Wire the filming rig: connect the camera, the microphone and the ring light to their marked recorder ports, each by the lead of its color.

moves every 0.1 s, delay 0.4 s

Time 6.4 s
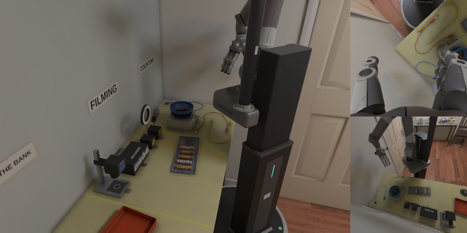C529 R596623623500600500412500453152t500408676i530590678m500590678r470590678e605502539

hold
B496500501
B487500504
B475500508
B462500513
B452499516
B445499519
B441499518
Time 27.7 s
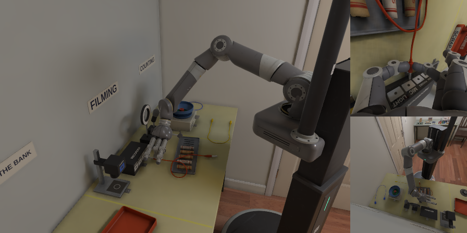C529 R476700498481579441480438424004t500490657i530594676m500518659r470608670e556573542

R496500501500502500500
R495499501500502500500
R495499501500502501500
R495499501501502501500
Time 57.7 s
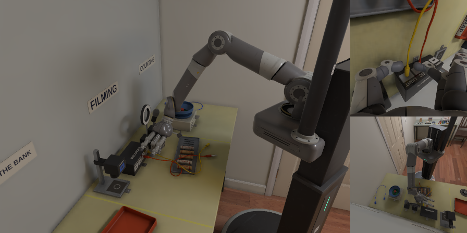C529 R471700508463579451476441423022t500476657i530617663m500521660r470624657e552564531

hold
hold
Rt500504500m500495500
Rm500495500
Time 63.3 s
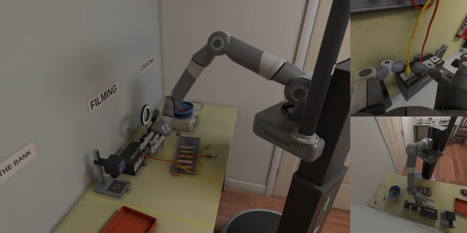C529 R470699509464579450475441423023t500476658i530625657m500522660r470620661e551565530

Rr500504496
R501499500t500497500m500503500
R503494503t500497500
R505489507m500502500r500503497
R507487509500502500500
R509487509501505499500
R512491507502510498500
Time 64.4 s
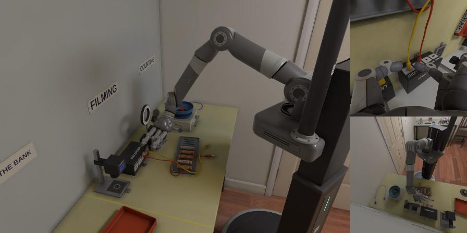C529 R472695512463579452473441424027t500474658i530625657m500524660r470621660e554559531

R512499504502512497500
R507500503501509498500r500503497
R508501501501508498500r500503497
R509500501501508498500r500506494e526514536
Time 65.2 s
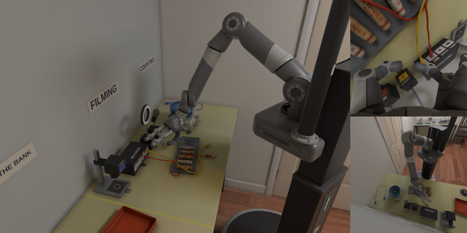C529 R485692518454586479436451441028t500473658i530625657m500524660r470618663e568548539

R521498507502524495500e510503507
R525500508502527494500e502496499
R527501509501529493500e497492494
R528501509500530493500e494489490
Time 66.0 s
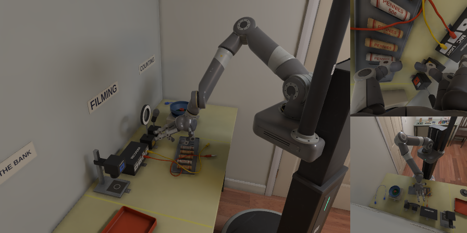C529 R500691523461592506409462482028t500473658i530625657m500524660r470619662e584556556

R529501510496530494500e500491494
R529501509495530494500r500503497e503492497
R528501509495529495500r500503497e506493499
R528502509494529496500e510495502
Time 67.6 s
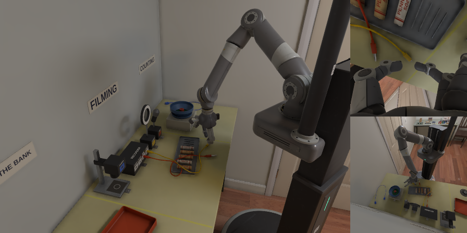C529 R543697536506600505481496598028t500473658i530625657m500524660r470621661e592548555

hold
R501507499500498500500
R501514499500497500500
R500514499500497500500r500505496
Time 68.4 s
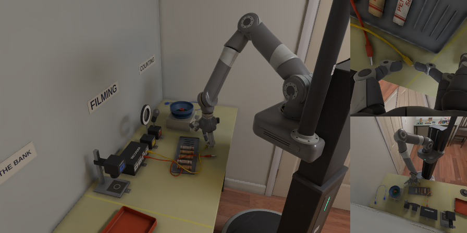C529 R544703536506600506479496598028t500473658i530625657m500524660r470621660e589552556

hold
hold
hold
R500501500t500504501m500495500
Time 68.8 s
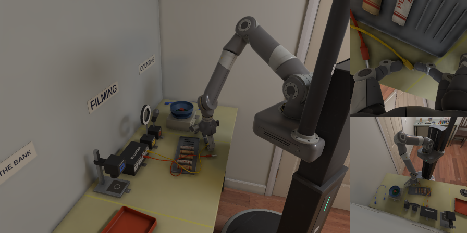C529 R544707536506600506477496597028t500473658i530625657m500524660r470625657e587556558

R500502500
R500503501m500495500
Rt500503501m500495500
Rm500495500
Rt500503501m500495500
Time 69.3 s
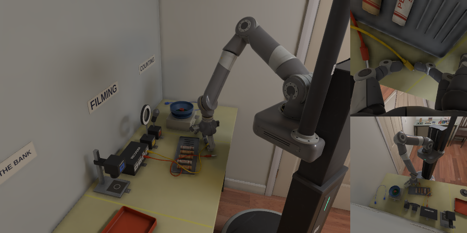C529 R544708536506600505477496597026t500474657i530625657m500523660r470625656e587556558

Rt500498501m500499500
Rt500503498i500496503m500493496r500496503
Rt500508496i500493506m500485491r500493506
Rt500512494i500493506m500481488r500493506
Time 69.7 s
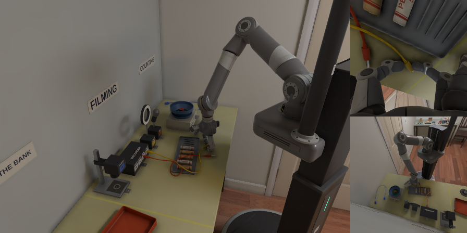C529 R544708536506600505477496597017t500478657i530625657m500518660r470625657e587556558

Ri500492506m500486492r500492506
Rt500512496i500492506m500484492r500492506
Ri500492506r500492506
R500499499i500492505m500482491r500492505
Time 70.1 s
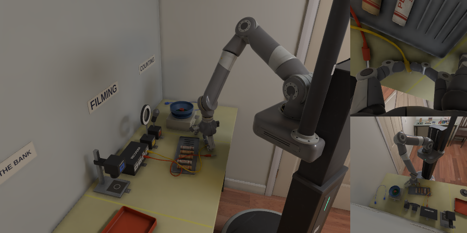C529 R544708536506600505477496597008t500480656i530621659m500511657r470622659e587557558

R500490500t500511495i500492505m500482490r500492505
R500480500i500492505m500481489r500492505
R500476500i500492505r500492505
R500478500i500492505r500492504
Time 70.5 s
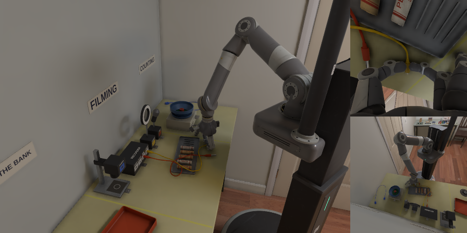C529 R544708536505600506477495597005t500483655i530616664m500511658r470612667e587556558

R500487500i500492505
R501496500i500491504r500496502
Ri500493503r500496501
hold
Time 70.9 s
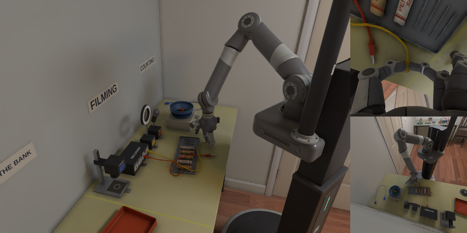C529 R544701536506600506477495597004t500483656i530607670m500511659r470603672e590550556

Ri500498501m500483489r500498501
R498499499500498501500t500509495m500485490
R496499499501495502500m500486491
R493498498502490503500t500508496m500487492
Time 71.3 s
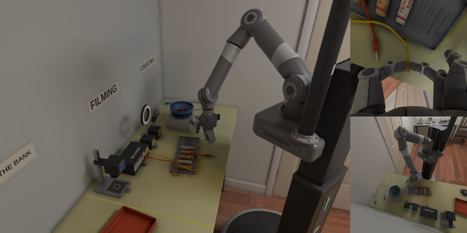C529 R544697536506600506477496597004t500483656i530596675m500510659r470595676e592547555

R489496497503485504500
R485495497504480506500t500507496m500488493e502498500
R483495496504476508500e504500502
R482494495505473509500m500489493e505500502
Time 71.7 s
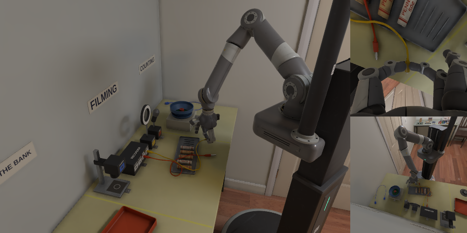C529 R543697536503600507472494596004t500483656i530594676m500510659r470595676e592547555

R480493495505472509500e506501503
R480494496505472509500e508503505
R480495497505473509500e510506508
R481495496505473509500m500489494e512508510
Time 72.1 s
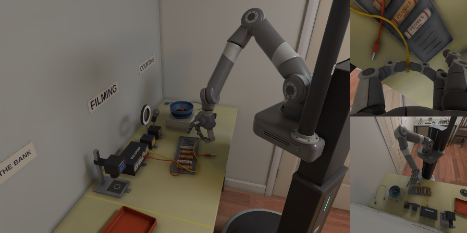C529 R535695534490599512443484581004t500483657i530594676m500510659r470594677e592546555

R481496497505472510500e513510511
R480497497505472510500e514512512
R480498498505472509500e512513512
R480500498504472507500e506508507
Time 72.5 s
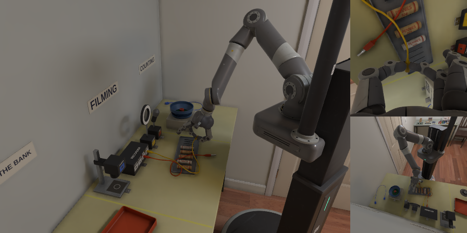C529 R527692533474596512420472552004t500483657i530594676m500511659r470594677e595547556

R481501499503472506500e497502500
R480502499502471505500e487495492
R480502499502471503500e476491485
R479503499503471502500
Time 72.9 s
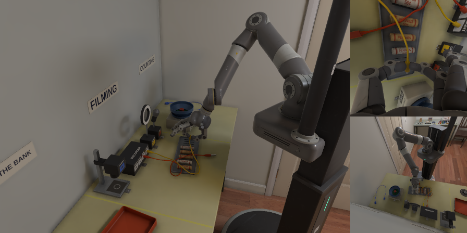C529 R516691531456590503410456506004t500483657i530594676m500511659r470594677e600552561

R479504500503471503500
R480506500502471502500
R481506500502471502500
R481506499503471502500
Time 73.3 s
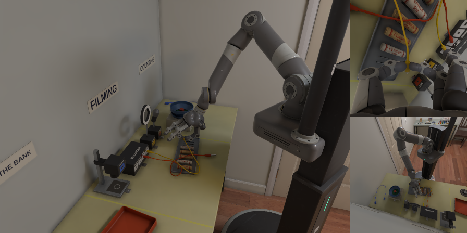C529 R509692530453587488418451470004t500483657i530594676m500511659r470594677e594550557

R482506499503472502500
R484505500503474502500e478515492
R487505500502476502500e481515494
R490504500502481502500e486512496
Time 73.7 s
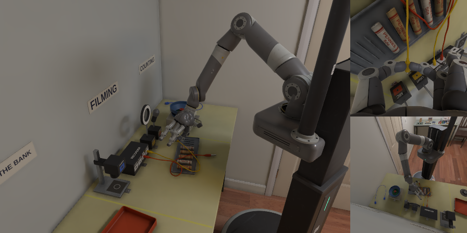C529 R500694529459586471442451435005t500483657i530594676m500511659r470594677e580550550

R491504500501487501500
R486507501
R481511502500499500500
R483512502
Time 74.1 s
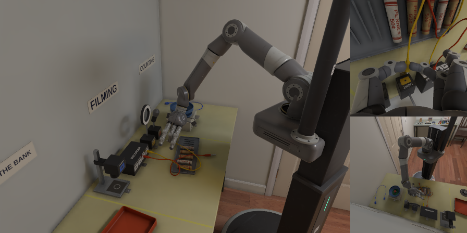C529 R492697529472587459479453414005t500483657i530594676m500511659r470594677e570556547

R488510502
R494505502
hold
hold
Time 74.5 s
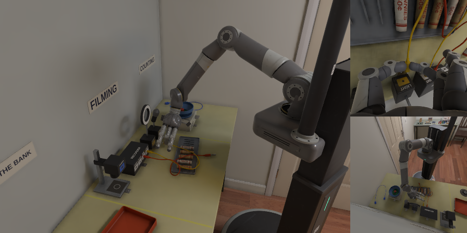C529 R486701529475587457487453413005t500483657i530594676m500511659r470594677e564563546

R500500500
R499500500
R494500503501499501500
R488500506501498502500
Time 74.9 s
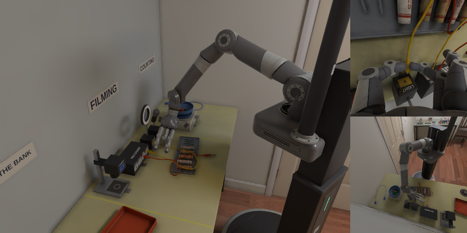C529 R483703530475587457487453413005t500483657i530594676m500511659r470594677e562567545

R486500506500497502500
R488500505
R493500503500499501500t500509496m500487494
hold
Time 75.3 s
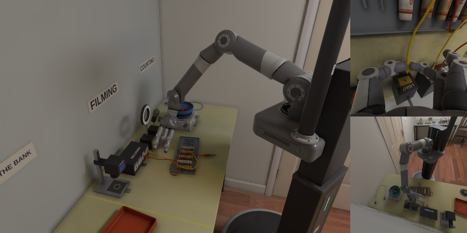C529 R481703531474587458488454412005t500483657i530594676m500511659r470594677e562567545

hold
hold
R499499500
R498499500
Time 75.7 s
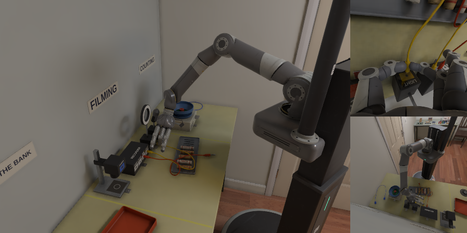C529 R477703533474586457491453412004t500483657i530594676m500511659r470594677e560571545

R497500501
R496500502
R496500501
R496500501
R496499501
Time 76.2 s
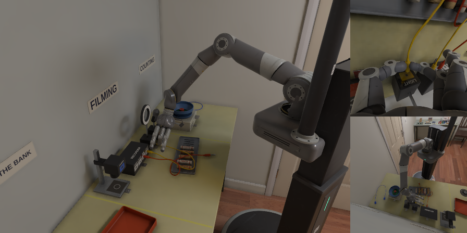C529 R477703533474586457491453412004t500483657i530594676m500511660r470594677e560571545

R498498500
R498497499
R498497498
R498497498
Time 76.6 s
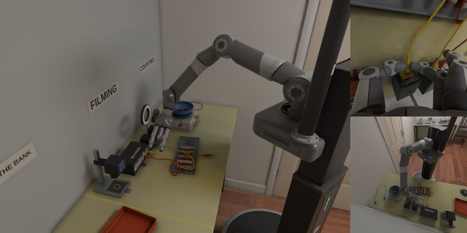C529 R475703533474586457491453412004t500483657i530594676m500511660r470594677e559572545

R497497499
R495497500
R495498500
R496499500
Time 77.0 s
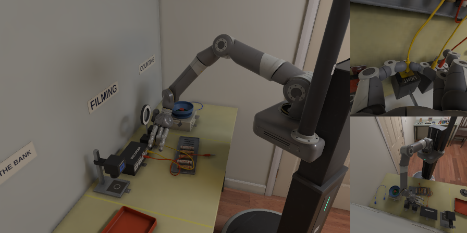C529 R475702533474586457491453412004t500483658i530594676m500510660r470594677e559572544

R497499500
hold
hold
hold
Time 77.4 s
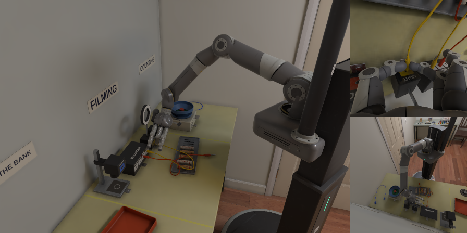C529 R474702533474586457491453412004t500483658i530594676m500510660r470594677e559572544

hold
R505498498
R512497496
R514498499501501499500
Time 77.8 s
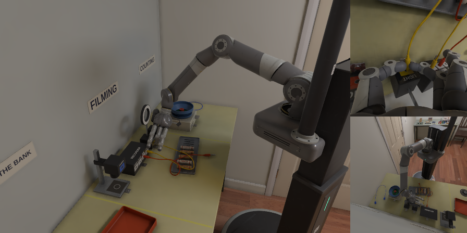C529 R473702533474586457492454412004t500483658i530594676m500510661r470594677e558572544

R512500503502501499500
R509501507505502497500
R509501511507504495500
R511502516510505493500
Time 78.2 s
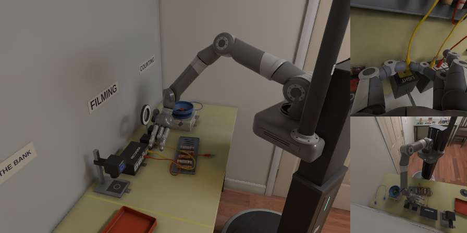C529 R476701532474587457491454412004t500483658i530594676m500510661r470594677e560570544

R512504521512505492500
R510503518511505493500e484488473
R507503513510505494500e485491474
R504505508508504495500e486497477
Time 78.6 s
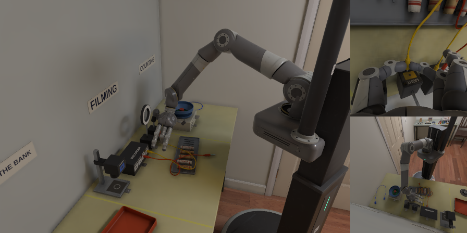C529 R481702536477591466485462409004t500483658i530594676m500510661r470594677e560565542

R502506505507503495500e487501480
R501506503506502496500e488502482
R500505501505502497500e490502485
R500503499e494501491
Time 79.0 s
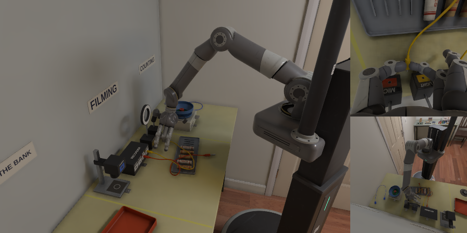C529 R485703544484597482474479406004t500483658i530594676m500510661r470594677e554560532

R500501500501500499500
hold
hold
hold
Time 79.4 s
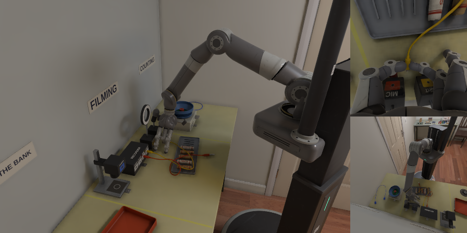C529 R486706545489599490470487405004t500483658i530594676m500510661r470594677e549561524

Rt500507495m500490494
Rt500502498m500496498
Rt500499500m500501500
Rt500498500m500502500
Rt500496500m500504500
Rt500495500m500504500
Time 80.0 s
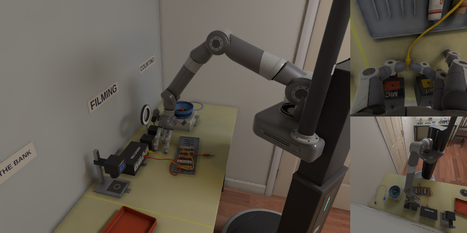C529 R486706545490599491470488405004t500483658i530594676m500511661r470594677e548561523

Rt500492500i500512494m500511499r500515492
Rt500495500i500519490m500508499r500519489
Rt500499500i500519489r500519488
Ri500516489m500501500r500516489
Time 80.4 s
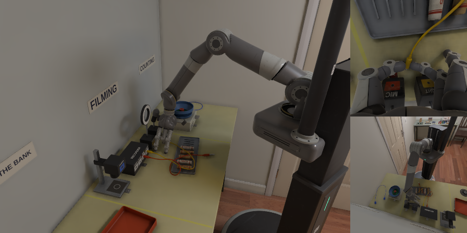C529 R486706545490599491470488405010t500480658i530594676m500513661r470594677e548561523

Ri500513490r500511492
Rr500508493
Rr500504496
Ri500502498r500503497
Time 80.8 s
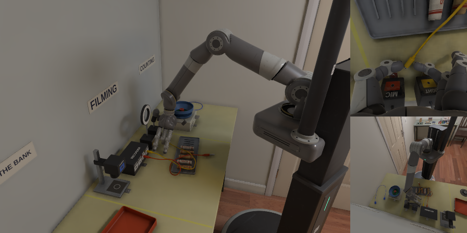C529 R486706545490599491470488405023t500475658i530613666m500522660r470613666e548561523

hold
R500500499500501500500
R501500497501503500500
R502500496503506499500
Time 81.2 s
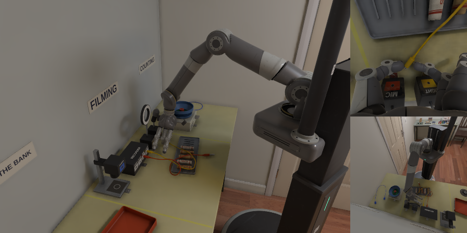C529 R486706545490599491470488405022t500476658i530623658m500522660r470623658e548561523

R502500495504509498500
R502501494505509498500
R502503495503506499500
R501504497502503499500
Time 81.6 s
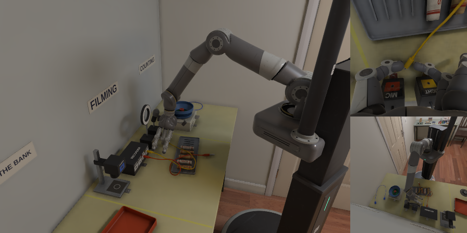C529 R486706544490599492467489406022t500476658i530624657m500522660r470624657e548560522

R502504500
R501502500500500500500
hold
hold
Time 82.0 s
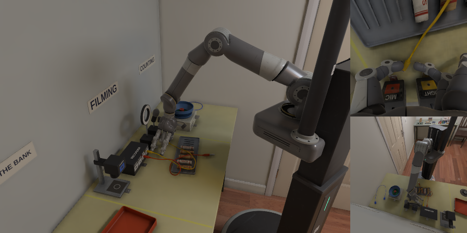C529 R487707542491600499457495410022t500476658i530624657m500522660r470624657e545559515

R500502499t500504501m500495500
R500503499
Rm500495500
R500503499t500503501m500495500
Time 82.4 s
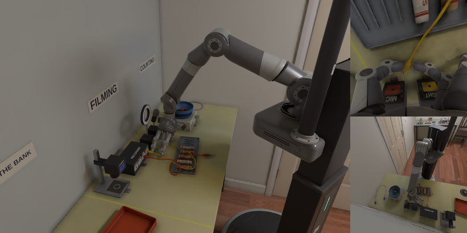C529 R487708542492600499456496410021t500477657i530624657m500522660r470624657e545560514

Rm500495500
Rt500499501m500495500
Rt500502498i500498502m500493496r500498502
Rt500508495i500493506m500486491r500496504
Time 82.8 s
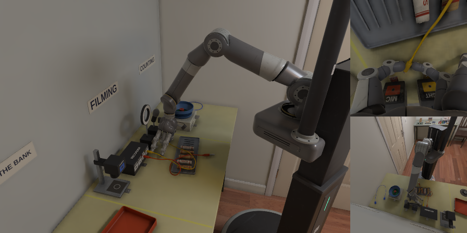C529 R487708543492600499456496410014t500480657i530624657m500517660r470624657e544560514

Rt500512493i500493506m500481487r500492506
Ri500492506m500483489r500492506
Rt500513495i500492506m500482490r500492506
Ri500492506r500492505
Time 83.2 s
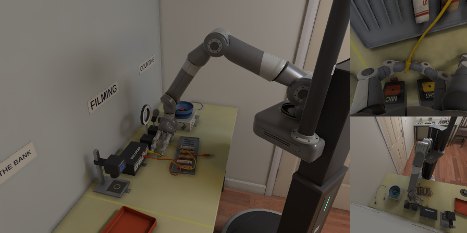C529 R487708542492600499456496410008t500481657i530624658m500512659r470623658e544560514

R500500500t500512495i500492506m500483491r500492505
R500495500t500510495i500492505m500484491r500492505
R501490500500500500500t500509495i500492505m500485491r500492504
R501490499497498502500t500508496i500492505m500485492r500493504
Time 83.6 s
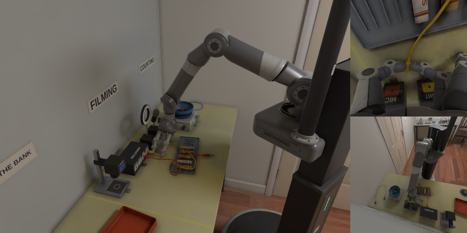C529 R487708542492600499456495410005t500483656i530617663m500511658r470614665e544560514

R501493499494495504500i500492505m500486493r500494504
R500495499490493506500i500492505r500496503
R500495497488492507500i500492504m500487493r500494503
R499495495487492508500t500508496r500494503
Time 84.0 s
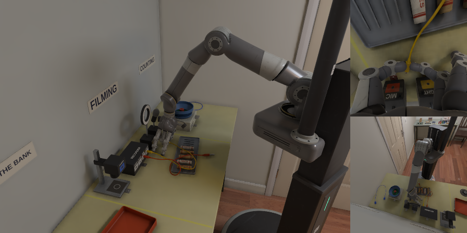C529 R487705542491600498457494410005t500483657i530608669m500512659r470604671e545558514

R497496492485492509500
R495498489485491508500t500507496i500496501
R495501487485491507500i500497501
R494502486486492506500
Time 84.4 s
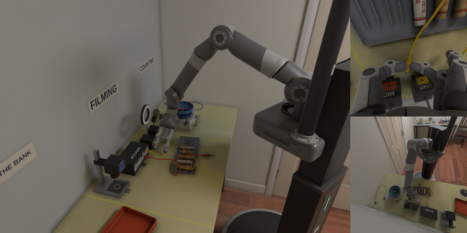C529 R487703541485598484466480408005t500483657i530600674m500512659r470599674e553557528

R495502488488494505500m500488493
R496502492492496503500
R498501495495497502500
R499500497
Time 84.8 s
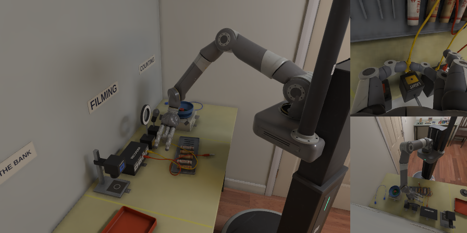C529 R485702534477588459483455412005t500483657i530595676m500512659r470595676e562565544

R500500499499500501500
hold
hold
R492500501504500499500
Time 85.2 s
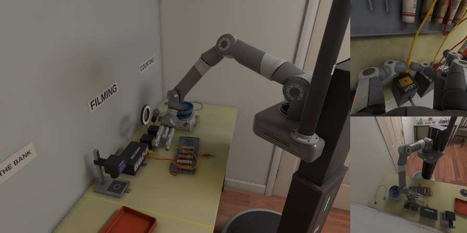C529 R483703531476582448491445417005t500483657i530594676m500512659r470595676e564573550

R484499502507500499500
R482498502508500500500
R486499503507501500500e486493483
R493499502504501500500e490495488
